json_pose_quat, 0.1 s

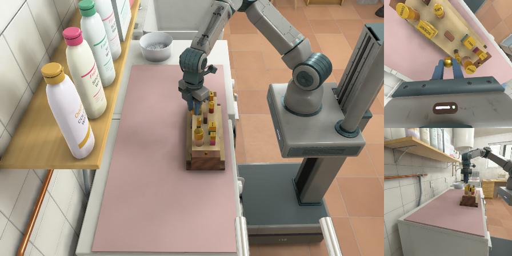R 506 104 198, 0 -1 -100, -69 72 -1, 21. Base. Camera 523 942 1038, -1 -66 -75, -100 2 -1
{"arm": {"position": [0.506, 0.104, 0.198], "rotation": [0.002, 0.374, -0.927, 0.004], "gripper": 0.021}, "base": [0.000, 0.000, 0.000]}

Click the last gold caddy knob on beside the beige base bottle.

{"arm": {"position": [0.489, 0.156, 0.210], "rotation": [0.000, 0.427, -0.904, 0.000], "gripper": 0.012}}
